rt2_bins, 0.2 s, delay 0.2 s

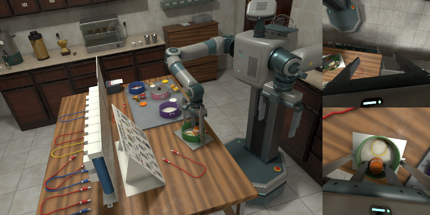R 568 63 40, 0 0 -100, 1 -100 0, 61. L 506 502 305, 0 0 -100, 0 100 0, 128. Base. Camera 1219 963 915, -37 -76 -53, -86 49 -11

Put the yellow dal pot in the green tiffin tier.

0 128 128 139 128 128 128 133 128 128 128 128 128 128 0 128 128 128
